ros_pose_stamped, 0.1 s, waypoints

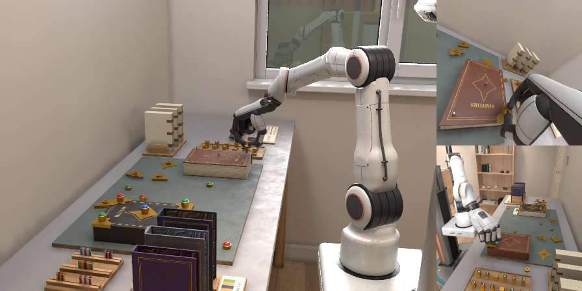R 434 -456 883, 4 -2 -100, 86 -51 5, 3, tips 24 47 155, 26 79 157, 9 64 89, -14 61 79, -32 60 72. Base. Camera 297 1259 1423, 13 -95 -30, -99 -14 1
pose: {position: {x: 0.4345, y: -0.4557, z: 0.8828}, orientation: {x: 0.869, y: 0.495, z: 0.013, w: 0.021}}
gripper: {position: 0.0029}
thumb: {thumb_x: 0.0240, thumb_y: 0.0470, thumb_z: 0.1552}
index: {index_x: 0.0258, index_y: 0.0788, index_z: 0.1573}
middle: {middle_x: 0.0095, middle_y: 0.0637, middle_z: 0.0890}
ring: {ring_x: -0.0142, ring_y: 0.0610, ring_z: 0.0791}
little: {little_x: -0.0317, little_y: 0.0599, little_z: 0.0718}
base: {forward: 0.0000, left: 0.0000, turn_left: 0.000}

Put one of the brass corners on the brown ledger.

pose: {position: {x: 0.4350, y: -0.4563, z: 0.8746}, orientation: {x: 0.869, y: 0.495, z: 0.013, w: 0.022}}
gripper: {position: 0.0000}
thumb: {thumb_x: 0.0250, thumb_y: 0.0542, thumb_z: 0.1513}
index: {index_x: 0.0268, index_y: 0.0718, index_z: 0.1534}
middle: {middle_x: 0.0094, middle_y: 0.0637, middle_z: 0.0893}
ring: {ring_x: -0.0141, ring_y: 0.0615, ring_z: 0.0794}
little: {little_x: -0.0309, little_y: 0.0594, little_z: 0.0721}
base: {forward: 0.0003, left: 0.0007, turn_left: 0.000}
